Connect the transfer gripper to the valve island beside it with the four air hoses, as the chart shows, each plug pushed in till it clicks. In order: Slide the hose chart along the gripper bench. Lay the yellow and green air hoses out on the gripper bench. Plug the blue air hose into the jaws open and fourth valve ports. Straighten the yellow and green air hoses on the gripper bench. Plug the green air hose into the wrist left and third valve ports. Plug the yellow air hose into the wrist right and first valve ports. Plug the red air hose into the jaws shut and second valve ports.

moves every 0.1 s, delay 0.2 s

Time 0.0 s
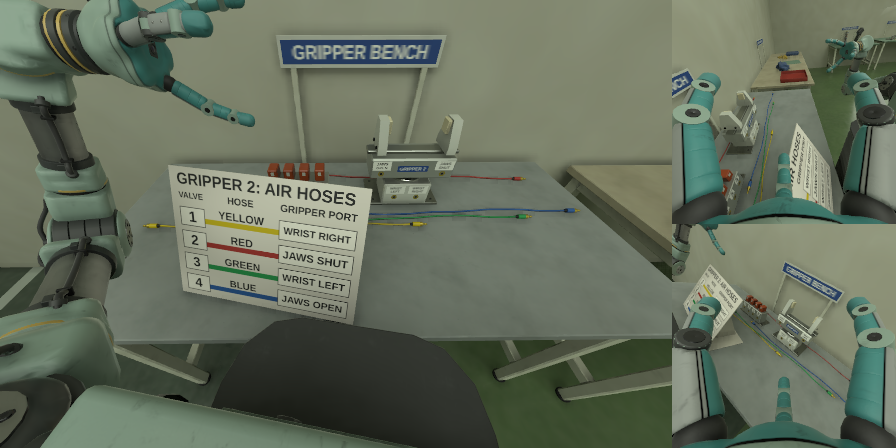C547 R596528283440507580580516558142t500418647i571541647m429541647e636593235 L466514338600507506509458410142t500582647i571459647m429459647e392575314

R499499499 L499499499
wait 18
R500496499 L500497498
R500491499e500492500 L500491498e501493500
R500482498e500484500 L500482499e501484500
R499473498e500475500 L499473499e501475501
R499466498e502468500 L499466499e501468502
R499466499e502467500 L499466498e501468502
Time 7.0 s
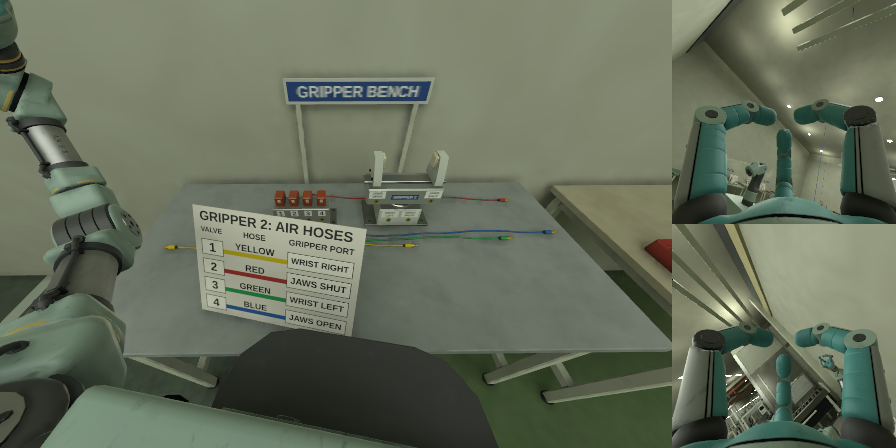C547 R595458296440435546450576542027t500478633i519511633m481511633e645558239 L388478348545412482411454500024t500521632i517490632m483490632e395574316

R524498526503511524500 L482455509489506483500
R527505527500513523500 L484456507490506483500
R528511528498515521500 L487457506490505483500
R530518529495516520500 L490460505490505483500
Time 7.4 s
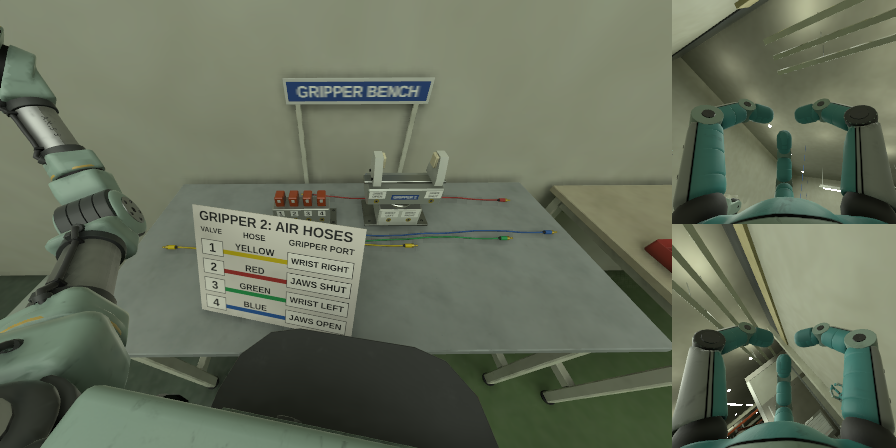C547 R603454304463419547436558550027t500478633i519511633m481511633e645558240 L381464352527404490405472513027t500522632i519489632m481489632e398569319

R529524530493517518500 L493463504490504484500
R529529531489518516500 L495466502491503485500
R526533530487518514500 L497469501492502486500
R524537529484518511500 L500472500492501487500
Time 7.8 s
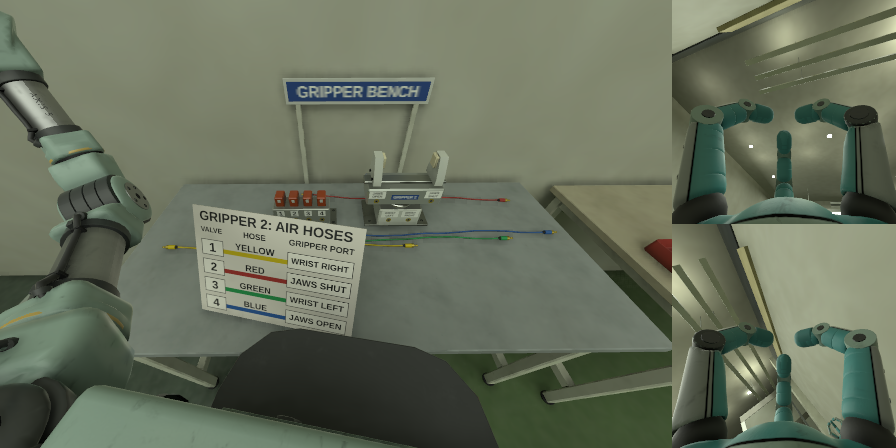C547 R612459314490416554433545559027t500478633i519511633m481511633e645554237 L377451355508400500402492520027t500522632i519489632m481489632e401564322

R521540527483518509500 L503475499492500488500
R518542526481517507500 L506477498491500490500
R515543525480516506500 L509480499491500491500
R512545523479514504500 L511483500491499491500
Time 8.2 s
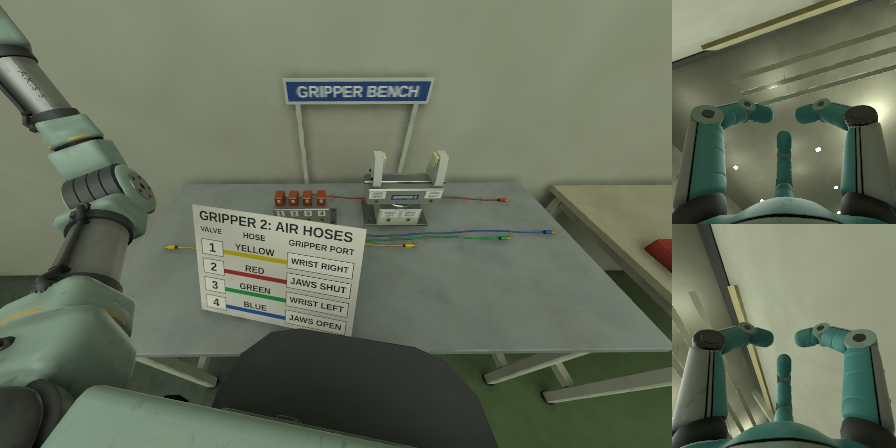C547 R621471325513426566439546564027t500478633i519511633m481511633e645554237 L376442356494401508403508522027t500522632i519489632m481489632e404560324

R509546522478513502500 L514486501490498492500
R507547519477512501500 L518490503489498493500
R505547517476511500500 L522493504488498495500
R502547515475509499500 L525497506487497497500
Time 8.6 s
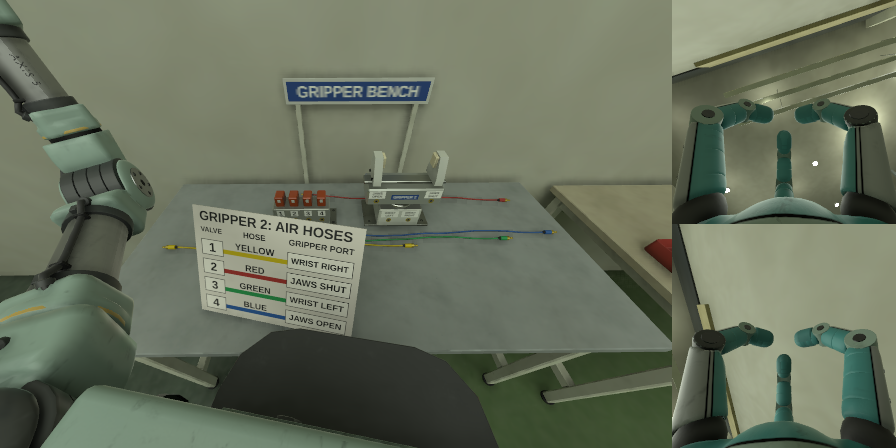C547 R626486333528443577447558562027t500478633i519511633m481511633e645554238 L379436357483403518404520519027t500522632i519489632m481489632e405558325

R500547513475508498500 L528501508485496498500
R497546511475506496500 L532506511483496500500e486499492
R495545510475505496500 L535511514482495502500e486498492
R493543508476503495500 L539517517480495504500e485499491
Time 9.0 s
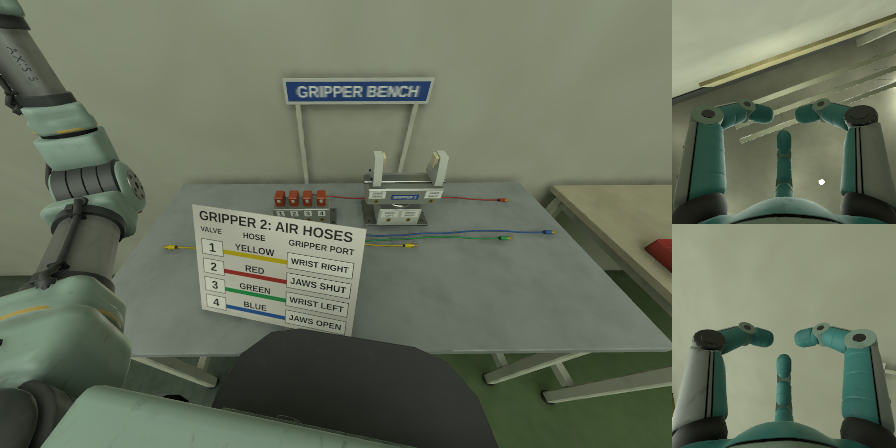C547 R627502339537465586454574550027t500478633i519511633m481511633e645554239 L387435359478407531405527513027t500522632i519489632m481489632e402557323

R492541506477502495500 L541523519479494507500
R490539504478500495500 L542528520478493509500
R490536502479500495500 L542531520477493511500
R489532501481499496500 L540533519478493512500
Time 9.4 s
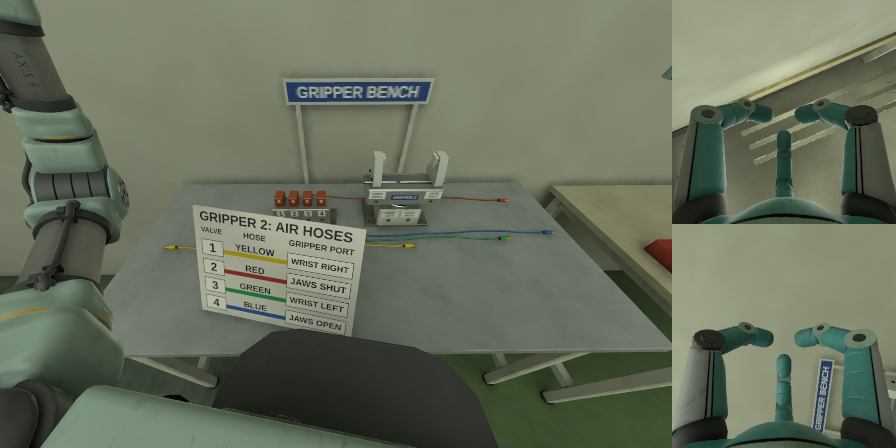C547 R626518343539486591461587530027t500478633i519511633m481511633e645555241 L399440365478415548403526502027t500522632i519489632m481489632e397557320

R489528500483498496500 L538535517479494514500
R489524499484497496500 L536538515480494515500
R489521498486496496500 L535540514480494516500
R489520498486496497500 L534540513480494517500
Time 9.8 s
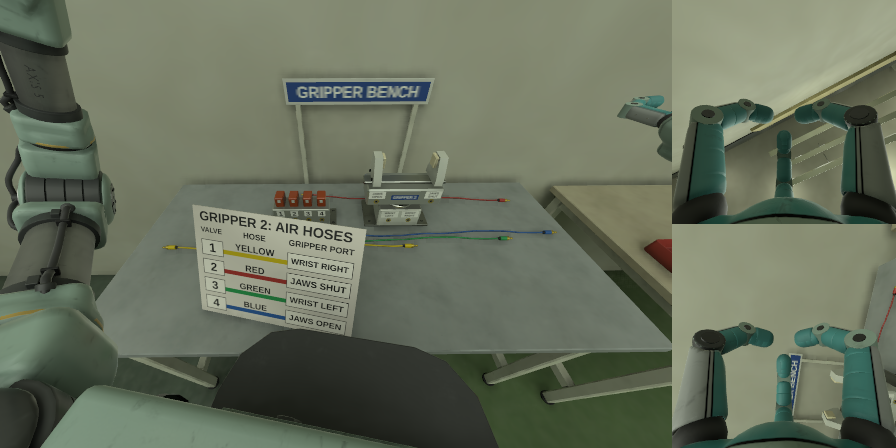C547 R622530344539504592465593510027t500478633i519511633m481511633e644555243 L412451373484427566401513490027t500522632i519489632m481489632e394557318

R489520498487496497500 L533540512480494517500
R489518498488496497500 L531541511481495518500
R489516497489496497500 L528542509482495518500
R489514497490496498500 L525543506483496520500
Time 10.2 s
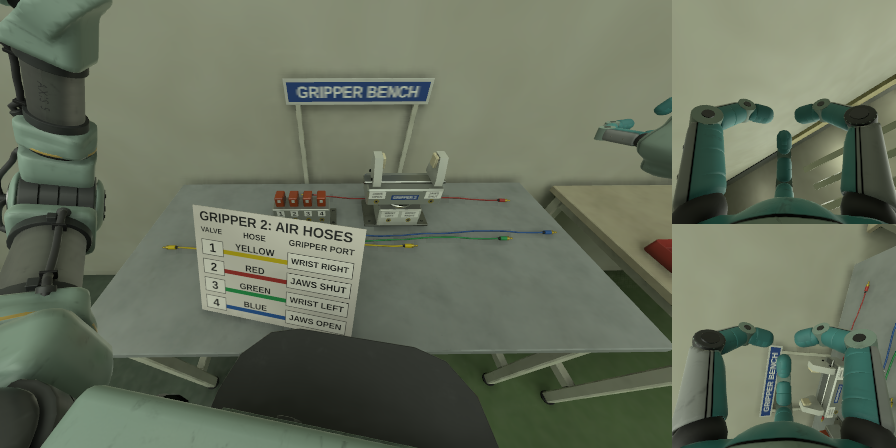C547 R619537343535517592469595494027t500478633i519511633m481511633e644554244 L423465378491441580402492482027t500522632i519489632m481489632e391557316

R489512496491496498500 L522544503484496520500
R489511496492496498500 L520544501484497521500
R489510496492496498500 L519545500485497521500
R489510496492495499500 L520545500485497521500
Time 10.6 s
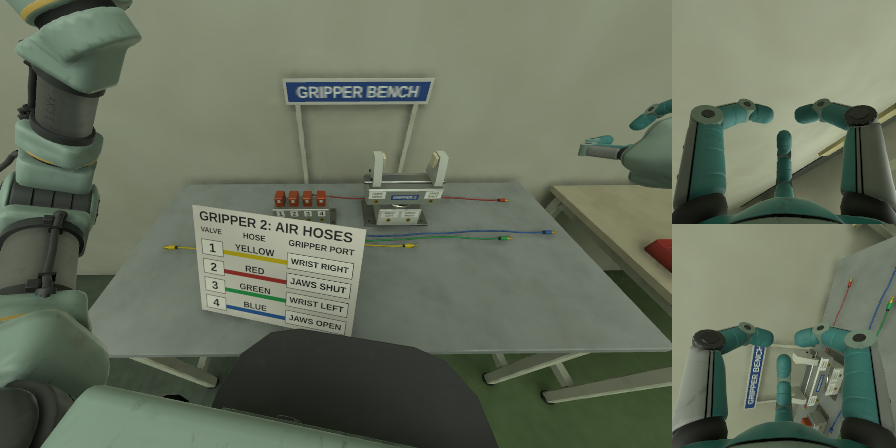C547 R616543343532527591472594482027t500478633i519511633m481511633e644554245 L432479381497456590407468481027t500522632i519489632m481489632e389557315

R489510497492495499500 L520545501485497521500
R490510496492496499500 L520545501485497522500
R490510496492496498500 L519544499485497522500
R490508496493496499500 L515543496486498522500
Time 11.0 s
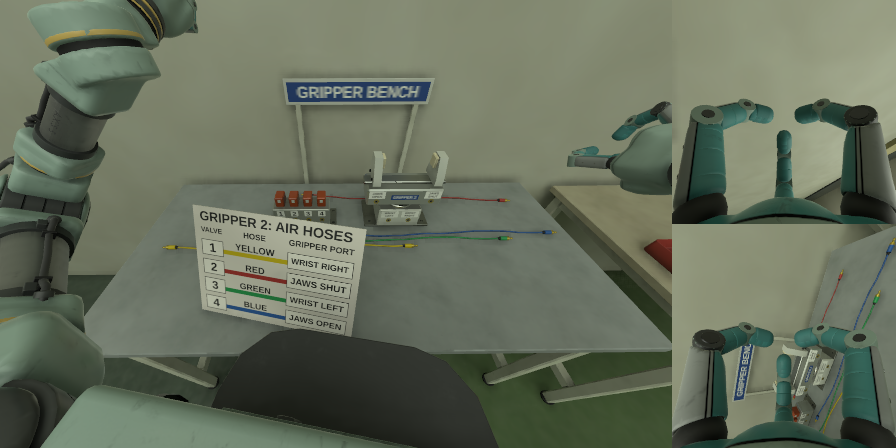C547 R612547342528534590475593472027t500478633i519511633m481511633e644554246 L439495382502471596418445485027t500522632i519489632m481489632e387557313

R490507496494495499500 L511542493487499522500
R490506496495495500500 L508541491487500523500
R490505495495496500500 L506541489488501523500
R490504495495496500500 L505541488488502524500
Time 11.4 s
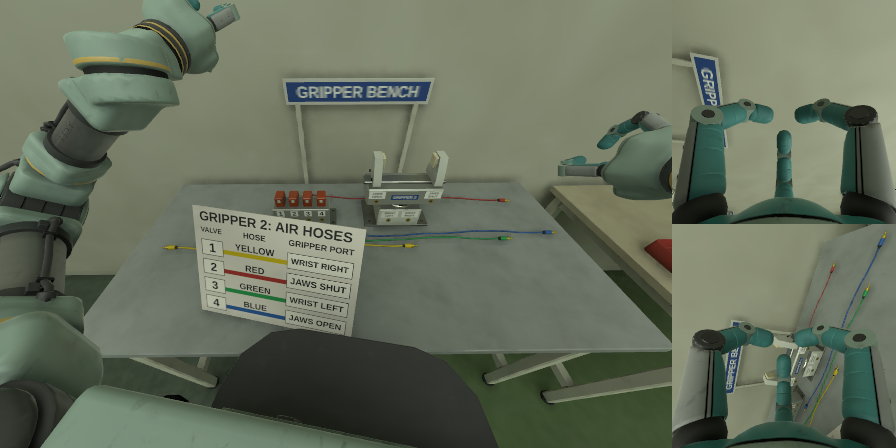C547 R609550341524541588478591464027t500478633i519511633m481511633e644553247 L445510382504488599434425493027t500522632i519489632m481489632e386557312

R490504495495496500500 L505541487488502524500
R490504496495495500500 L504541488488502524500
R489505496495495500500 L505541487488502523500
R490505496495495500500 L505541488488502523500
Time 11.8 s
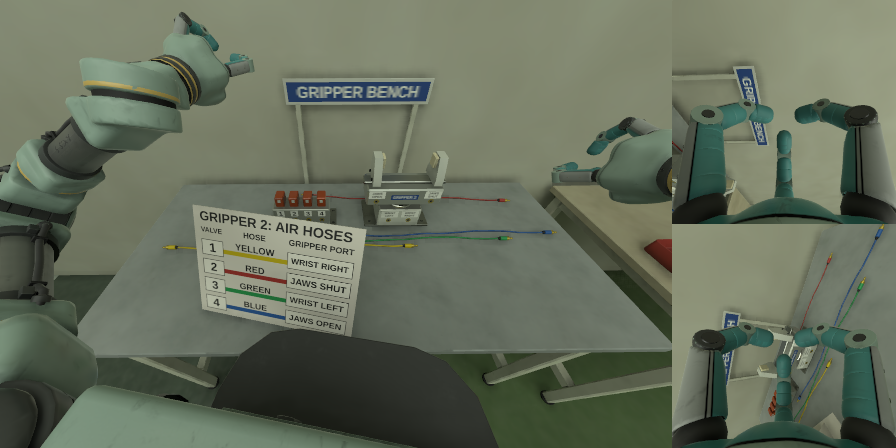C547 R606552340520546587480588458027t500478633i519511633m481511633e644553247 L447524379507503600456410505027t500522632i519489632m481489632e383556309

R490504496495496500500 L505539488489502522500
R493503496 L503528491492501516500
hold
L500505497
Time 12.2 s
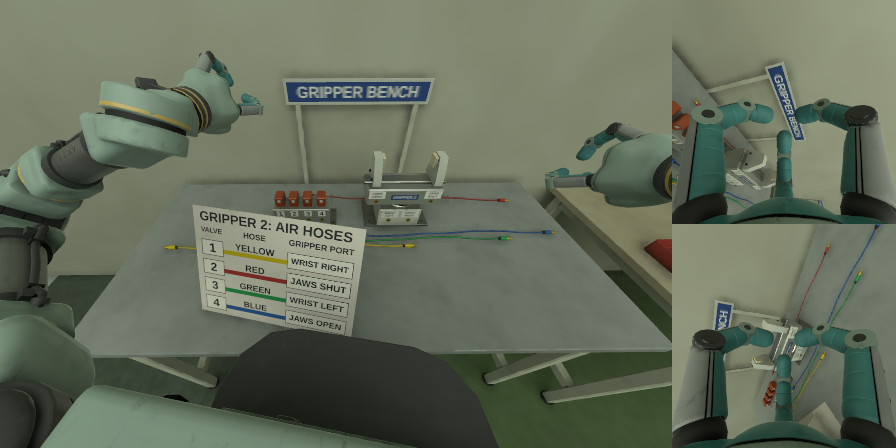C547 R603554339516551585483586452027t500478633i519511633m481511633e644553248 L449538375506517598480404518027t500522632i519489632m481489632e382556308

L500500498499500501500
hold
hold
hold
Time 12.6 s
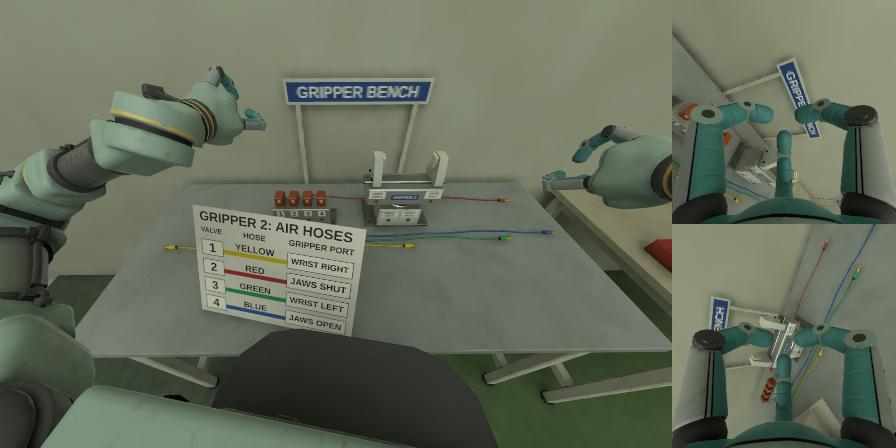C547 R602555338515552584483585450027t500478633i519511633m481511633e643553248 L449542374505522597488403522027t500522632i519489632m481489632e382556308

R499498499
hold
L499498498
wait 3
R497500498499499500500 L501510495497500507500
R495502497497497500500 L503521492495501512500
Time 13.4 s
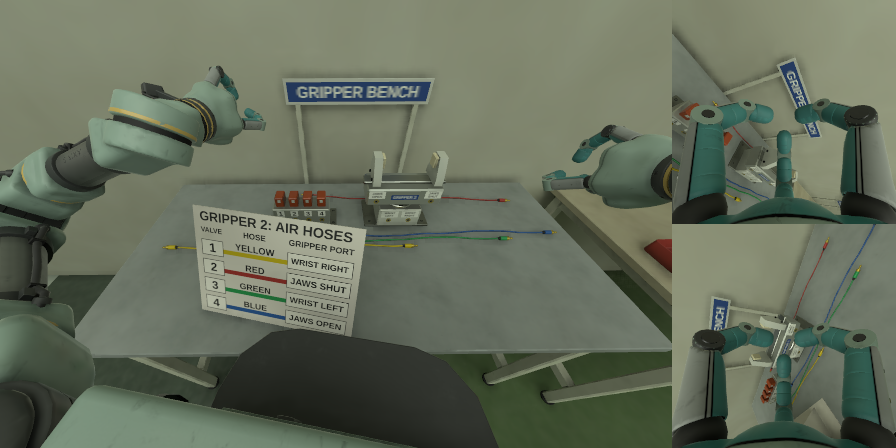C547 R602555338515552584483585450027t500478633i519511633m481511633e643553249 L449542374505522597488403523027t500522632i519489632m481489632e382556308

R494502497 L504525491493501515500
R495502497497497500500 L503521493494501512500
R496500498 L501512495496501508500
hold
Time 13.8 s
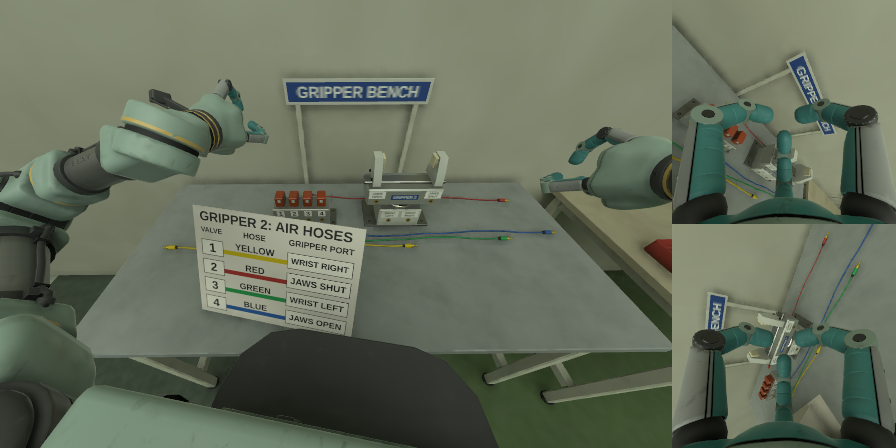C547 R601556338513554583484584448027t500478633i519511633m481511633e643552249 L450548372503528596499404528027t500522632i519489632m481489632e382556309

hold
hold
hold
hold
hold
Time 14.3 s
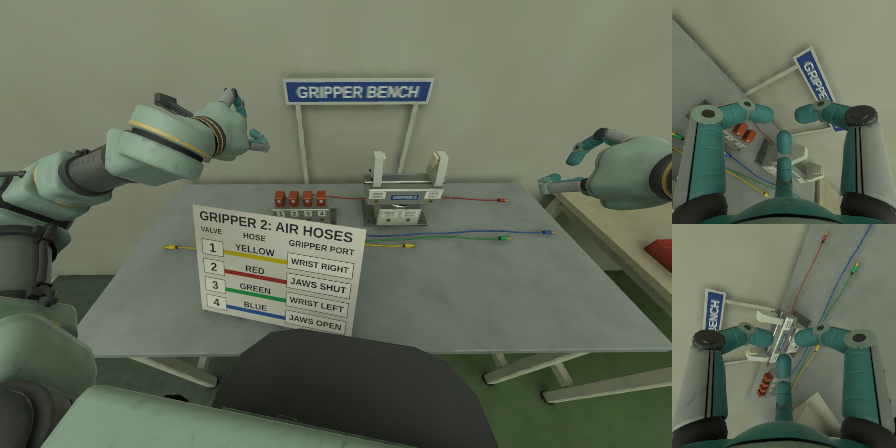C547 R600556338512555583485583447027t500478633i519511633m481511633e643552249 L450550372502530595504405530027t500522632i519489632m481489632e383556309

R499498498
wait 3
B500499501
L500499499 B500491508
B501477521
B502462535
B503453543
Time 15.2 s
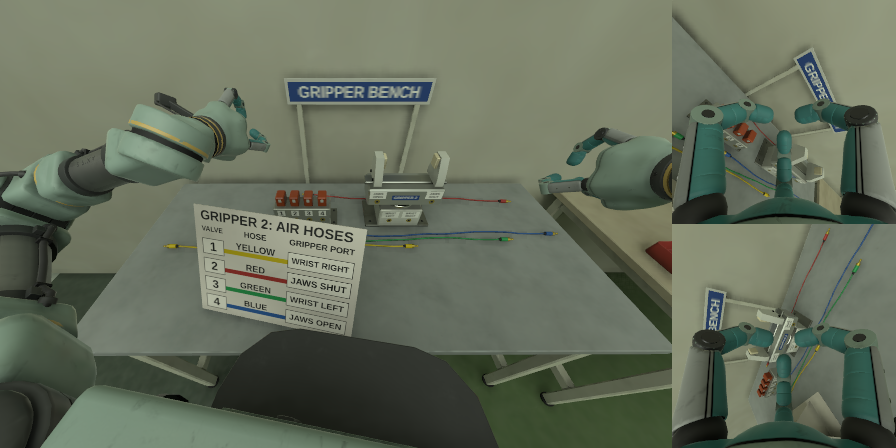C547 R600556337512555583485583447027t500478633i519511633m481511633e644552248 L450551372502530595504405530027t500522632i519489632m481489632e384556310

B503452543
B502459537
B501473524
hold
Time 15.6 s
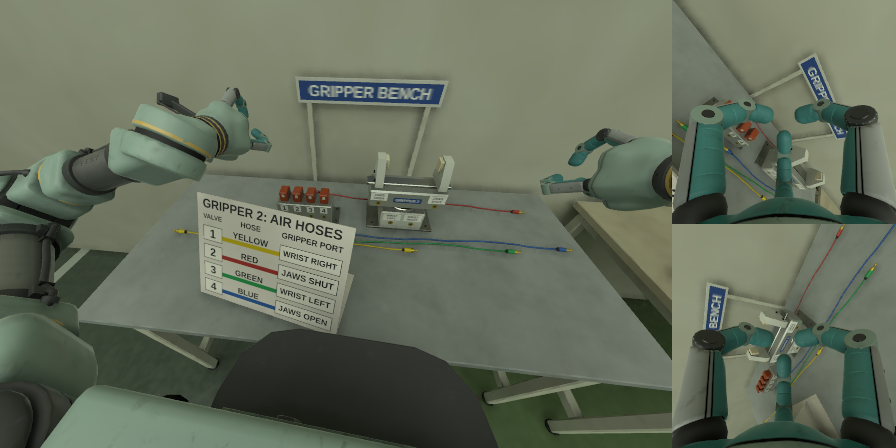C547 R600557338512555583484583447027t500478633i519511633m481511633e640552247 L450550372502530595505405530027t500522632i519489632m481489632e381556312

hold
hold
hold
hold
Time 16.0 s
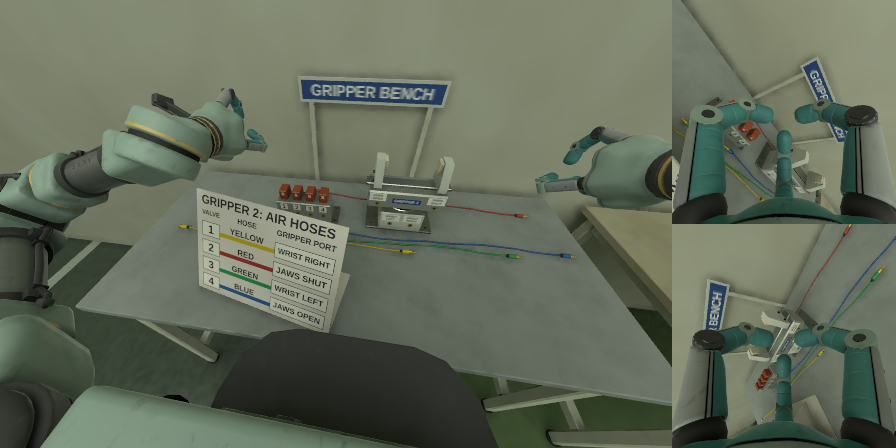C547 R598556338512555583485583447027t500478633i519511633m481511633e642552251 L448551372502530595504405530027t500522632i519489632m481489632e381556308

hold
hold
hold
hold
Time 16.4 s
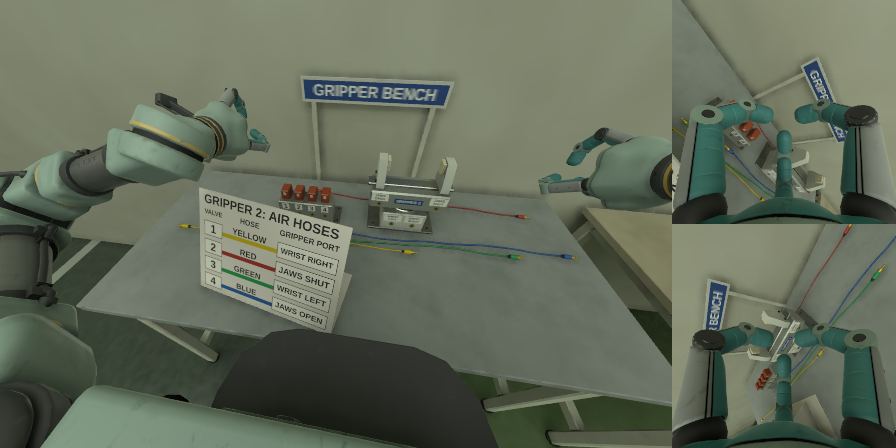C547 R600556338512555583485583447027t500478633i519511633m481511633e643552249 L450550372502530595505405530027t500522632i519489632m481489632e383556310

hold
hold
hold
hold
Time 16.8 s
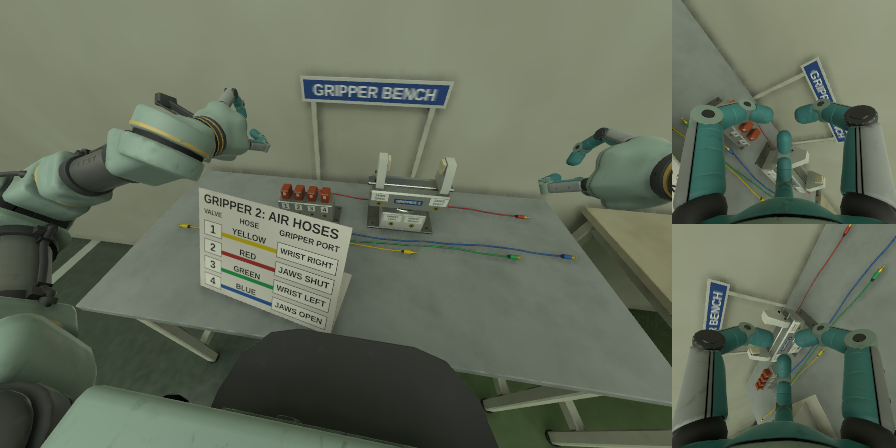C547 R600556337512555583485583447027t500478633i519511633m481511633e644552249 L450551372502530595504405530027t500522632i519489632m481489632e383556309

R497503501500503501500 L501500497499500501500
R491509503499506501500 L500502494497500502500
R482520508498511502500 L500504490494499504500
R476528511496516503500 L500507487492499505500
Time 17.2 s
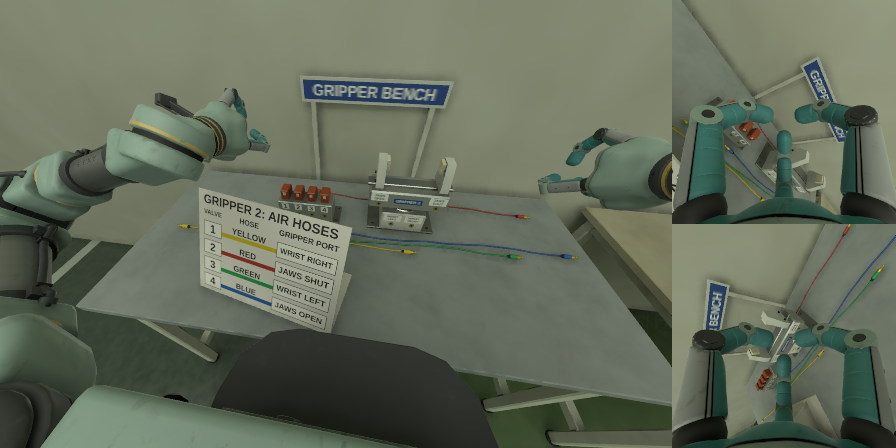C547 R600557338513555582484583447027t500478633i519511633m481511633e643552250 L450551372502531595505405531027t500522632i519489632m481489632e383556309

R471535515496520504500 L501509485490499506500
R468538516496522504500 L501510484488499507500
R466539517496523504500 L501510483488498508500
R466539517496523504500 L500510482488498508500
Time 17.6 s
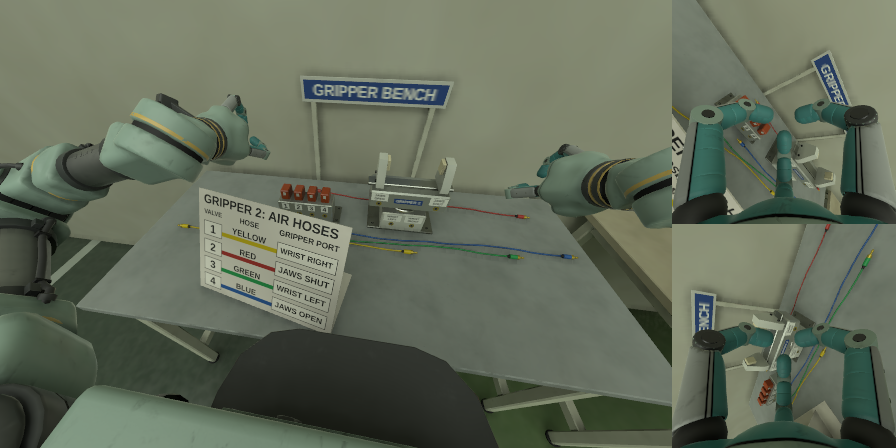C547 R593566341524559577472580447027t500478633i519511633m481511633e639553263 L450554368499539592510408539027t500522632i519489632m481489632e384553311

R467539517496523505500 L501510481488498508500
R467540517496523505500 L501510481487499508500
R467540516496524505500e451480553 L502510481487499508500
R468540516496524504500e447479550 L502510482487499508500t500504500i504498500m497498500
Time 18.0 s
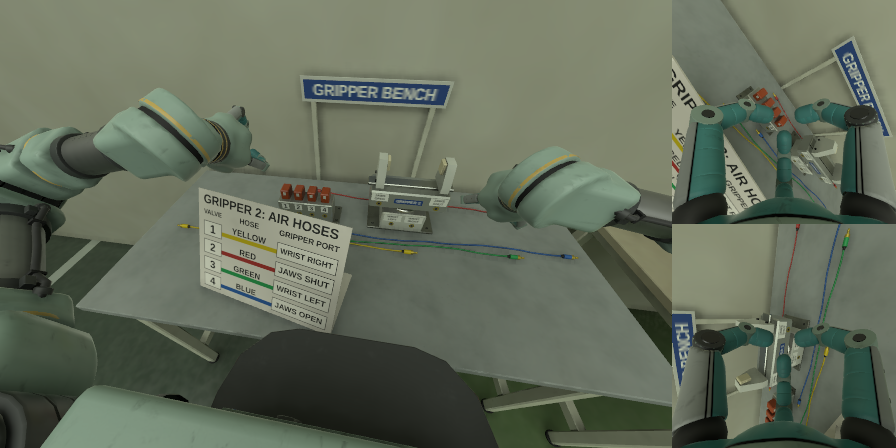C547 R583580347539564566456576452027t500478633i519511633m481511633e627551283 L451558362494551586516416551027t500522632i519489632m481489632e386546312

R468540516496524504500e446487546 L502511482488498507500t500508500i507496500m493496500
R468540517496524505500 L502511482488498507500
R468541517495524505500 L502510482488498508500m495497500
R468541517495523505500 L502510482487498508500
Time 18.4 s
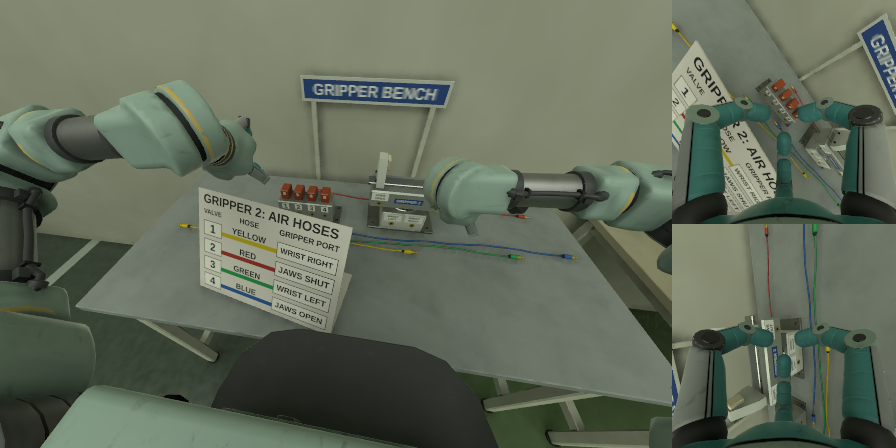C547 R573593352552569551441572463027t500478633i519511633m481511633e611544300 L451562357488561578522425562037t500527632i523487632m477487632e389538313

R469541517495523505500 L503510482487499508500i501499500
R469541517496523505500 L503510482487499508500
R469540517496523505500 L503511482488499508500
R469541517496523505500 L503511482488498508500
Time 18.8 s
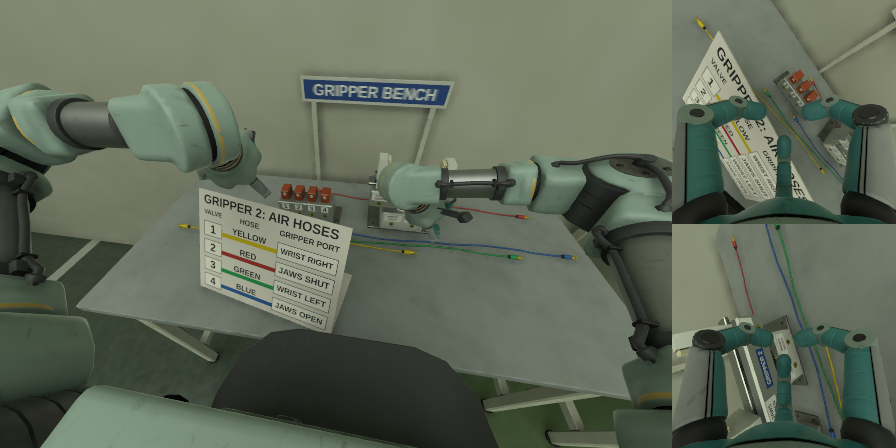C547 R563607357559574532429567476027t500478633i519511633m481511633e593547311 L451566351481570569527437572043t500530632i526485633m474485633e393531314

R469541517496523505500e445537514 L502511482488498507500e515482503
R470541517496522505500e442541511 L503510482488498507500
R471539517497522505500 L503510483488499507500
R473536516497520505500 L503509484488499507500e515487504
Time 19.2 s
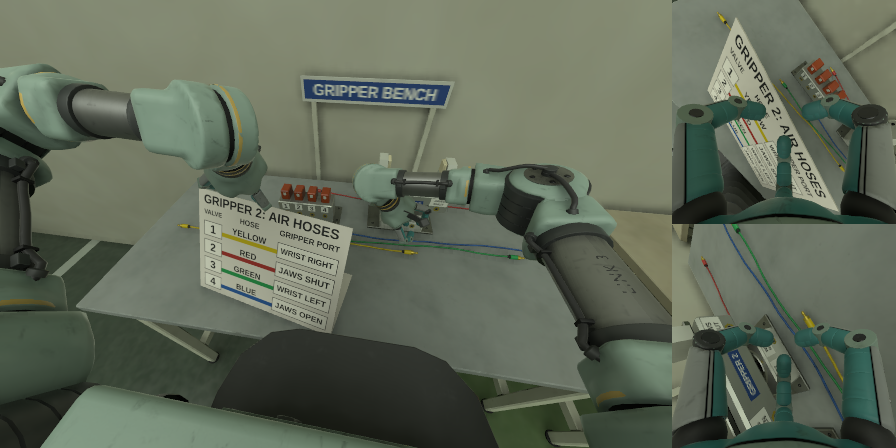C547 R553621363561578512422562492027t500478633i519511633m481511633e576555317 L452570345474577558530449581044t500530632i526485633m474485633e397525315

R478530512498517504500 L502508486490499506500e513489503
R484522508498512503500 L502505489493499504500e510490501
R492512503
R497504500500503501500 L502500496
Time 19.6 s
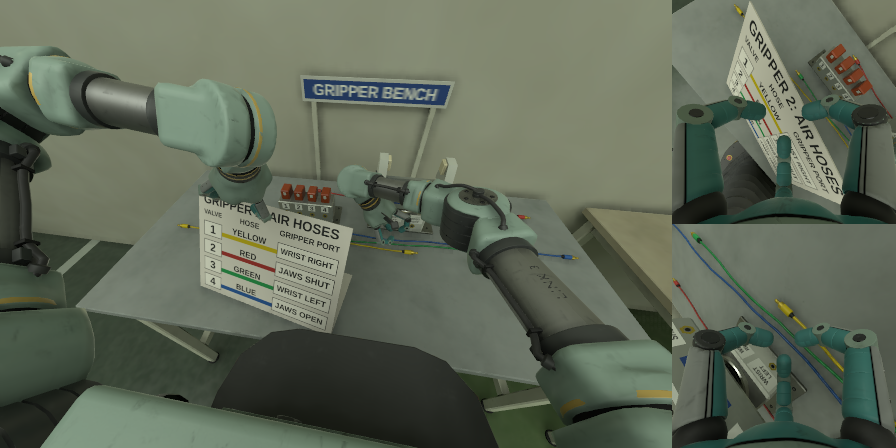C547 R544633367558581495419558508027t500478633i519511633m481511633e557567318 L452574340467581548533462587044t500530632i526485633m474485633e402519316

hold
L501499498500500501500
hold
hold
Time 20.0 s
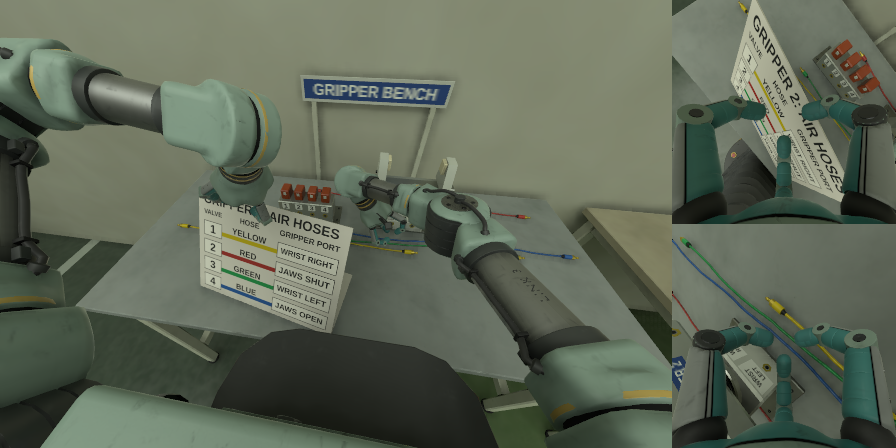C547 R542635368557582492419558511027t500478633i519511633m481511633e550569318 L453574339466582546533464587044t500530632i526485633m474485633e403517316

L501498499500500500500
hold
hold
R502498497
R503498497
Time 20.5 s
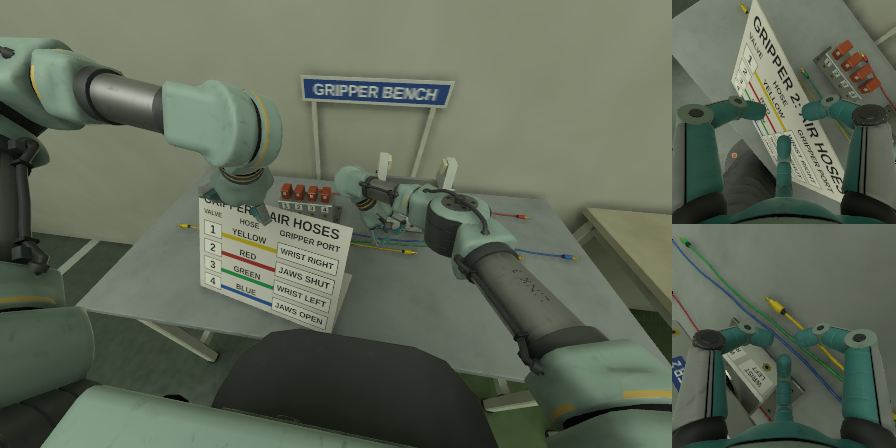C547 R542635368557582492419557511027t500478633i519511633m481511633e551570318 L452574339466582546533465588044t500530632i526485633m474485633e404517316

hold
hold
hold
hold
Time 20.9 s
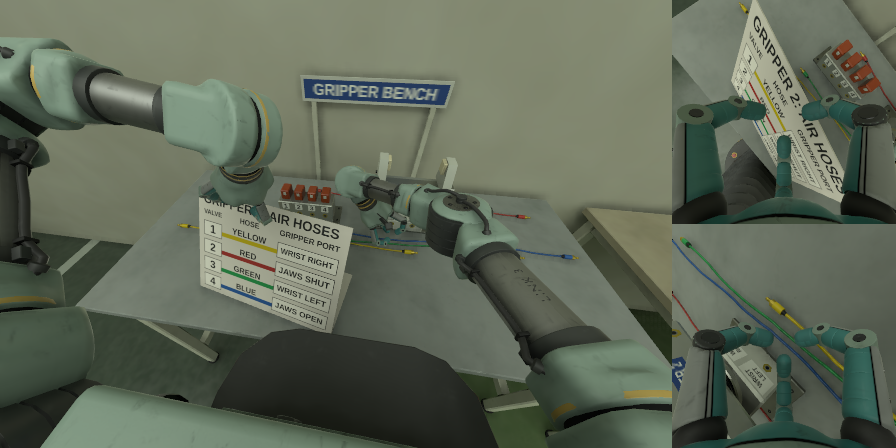C547 R543635368557582492419557511027t500478633i519511633m481511633e551569318 L453574340466582546533465588044t500530632i526485633m474485633e404517316

L503503502497500501500
L505508507493500502500
L509516514488501504500
L511522519484501506500t500495500i496502500m504502500
L512526521482501507500t500494500
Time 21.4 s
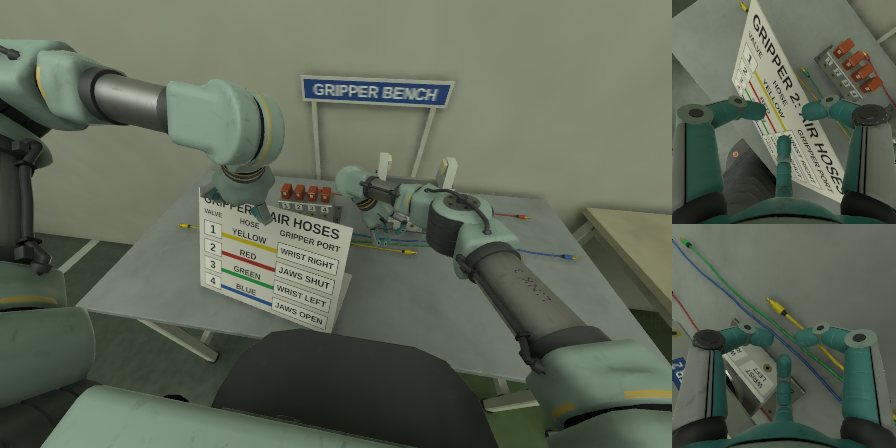C547 R543635368557582492419558511027t500478633i519511633m481511633e551569318 L453575340465583544533467588044t500530632i526485633m474485633e404518317

L511527520483501507500i496503500m504502500
L509525514487501505500t500501500i499500500m501500500e518516514
L506524508t500499499i496502498m504502498
L503522502497500501500t500499500i498501500m502501500
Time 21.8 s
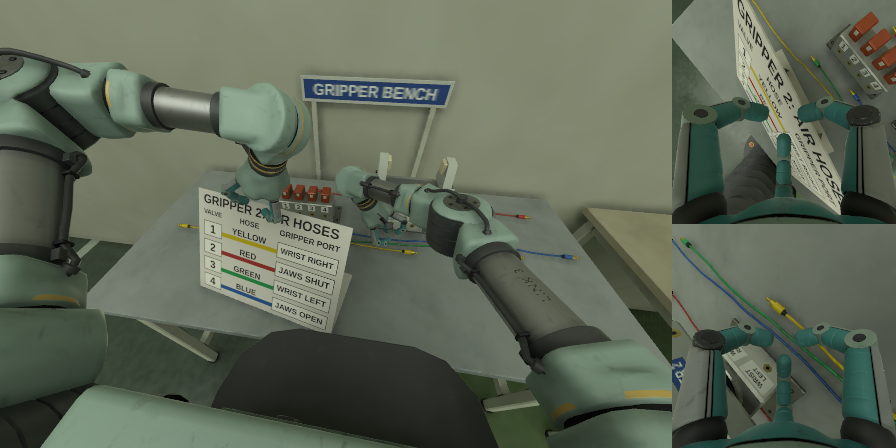C547 R543635368557582492419557511027t500478633i519511633m481511633e551569318 L456583346460587528535486593035t500524632i523487633m477487633e410524322

L502522500499500500500t500498499i496502498m504502498
L501518499t500495498i492505496m508505496
L501514499t500499500i498501500m502501500
L501508499t500496499i495503498m505503498
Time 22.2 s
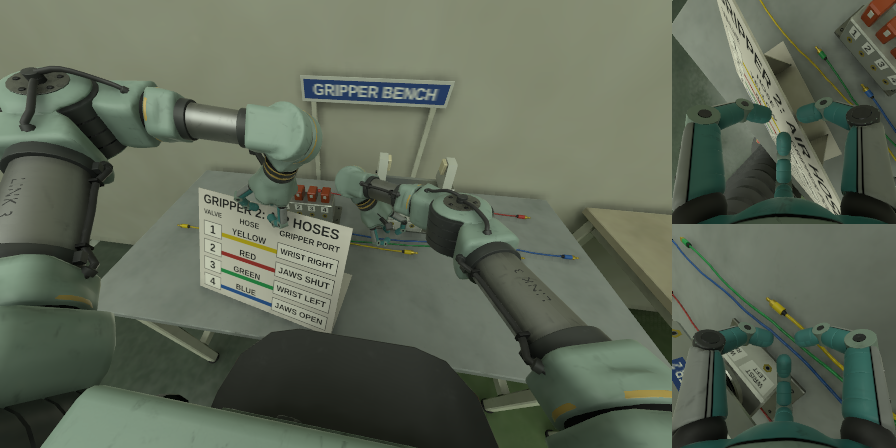C547 R543635368557582492419557511027t500478633i519511633m481511633e551569318 L457591349458588522536494593031t500524632i520488632m480488632e413529325

Lt500502502i504498503m496498503
Lm495498503
Lt500498502i499501503m499501504
Lt500495501i497502501m501502502
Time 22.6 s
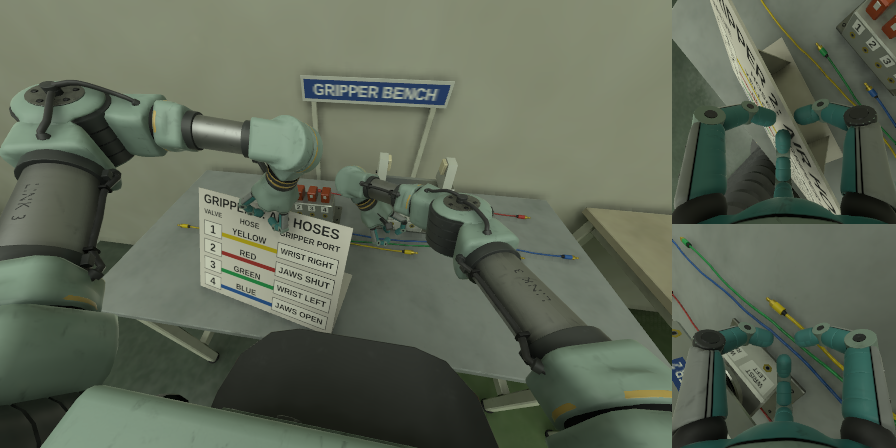C547 R543635368557582492419557511027t500478633i519511633m481511633e551569318 L457595349458588522536494593021t500521631i515491630m485490629e413532326

Lt500494500
Lt500495500i495503500m504504500
Lt500496500i496503500m504503500
Lt500501500i496503500m504503500
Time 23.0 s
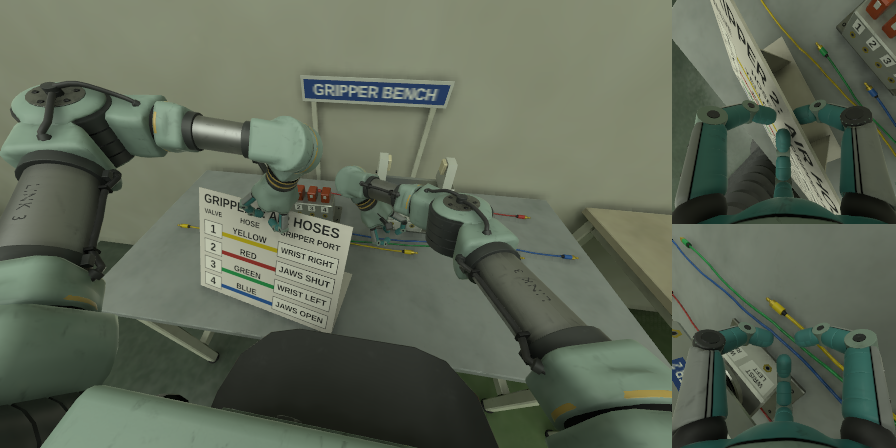C547 R543635368557582492419557511027t500478633i519511633m481511633e551569318 L457596349458588522536494593020t500518633i515491633m484490633e413532326

Li495503500m504504500
Li495502500m504504500
Li495502500m504504500
Li495503499m504504499
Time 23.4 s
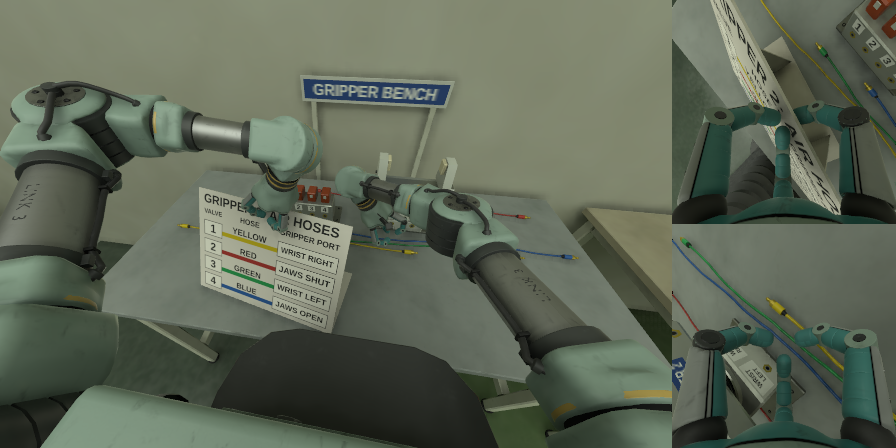C547 R543635368557582492419557511027t500478633i519511633m481511633e551569318 L457596349458588522536494593013t500518633i511494633m488492633e413532326

Lm504504499
Lm504504499
Lt500496498i497501498m502502498
Lt500492496i492504494m507505494
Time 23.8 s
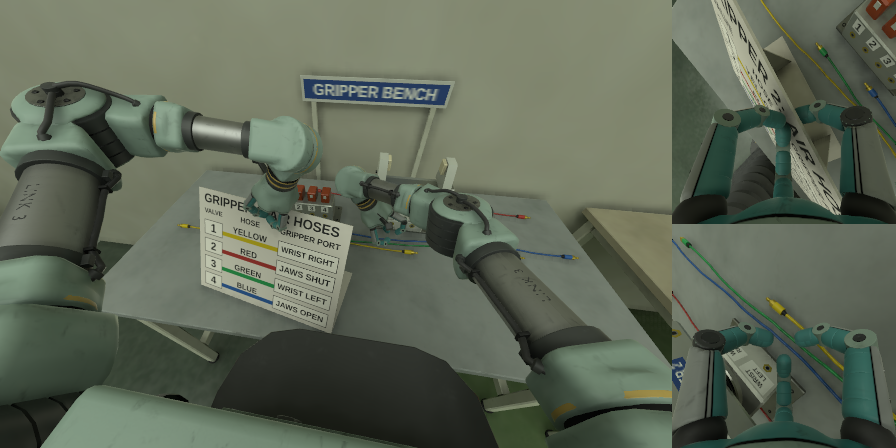C547 R543635368557582492419558511027t500478633i519511633m481511633e551569318 L457596349458588522536494593007t500519633i506497633m493495633e413532326

Lt500489493i488506489m511507489
Lt500488493i487507489m512508489
Li486507489m513508489
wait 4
L502498498
hold
hold
hold
L495498499
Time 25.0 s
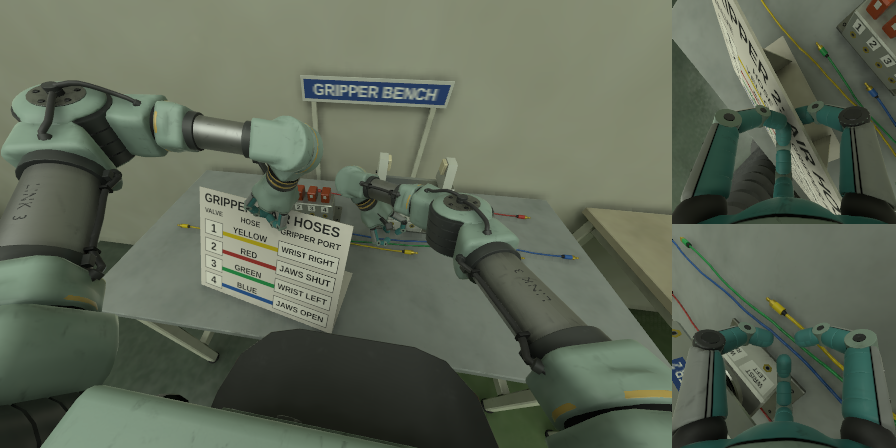C547 R543635368557582492419558511027t500478633i519511633m481511633e551569318 L457596349458588522536494593003t500517633i505497632m494496631e414532326

L487498501501499500500
L472498503501497500500
L459498505501496500500
L449498506500495500500
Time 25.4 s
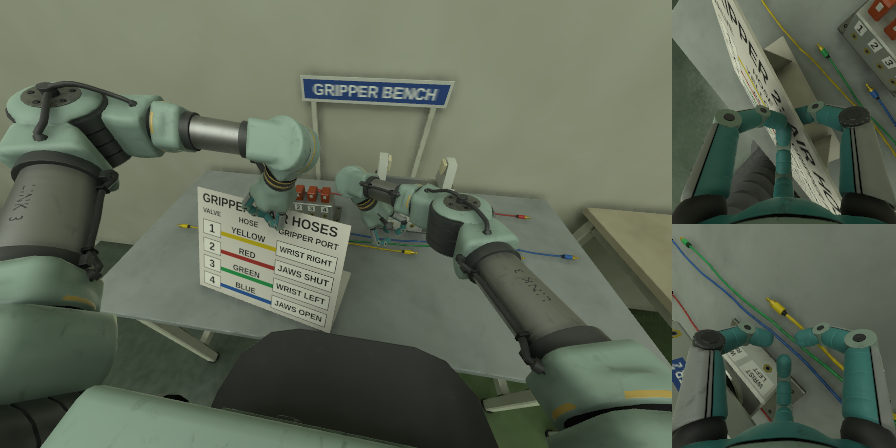C547 R542635368557582492419557511027t500478633i519511633m481511633e551569318 L455595349458588522535494593003t500517633i505497632m494496631e412532325

L444499507500495500500
L442499507500495500500e454519475
L441498508501495500500
L441498508501495500500
